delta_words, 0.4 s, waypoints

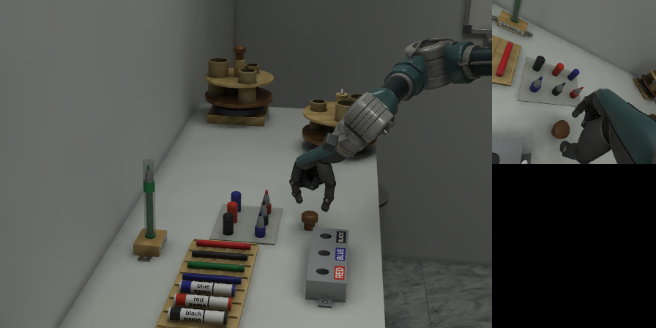R 145 663 1509, 1 100 0, -80 0 61, 29, tips 15 17 124, 15 77 125, 6 44 74, -10 40 66, -21 39 60. Base. Camera 723, 1 36 93, 100 -2 0

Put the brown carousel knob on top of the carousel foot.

R left 3 down 18 near 1 tipaway 0t500500500i500500500m500500500r500500500l500500501 B500500500
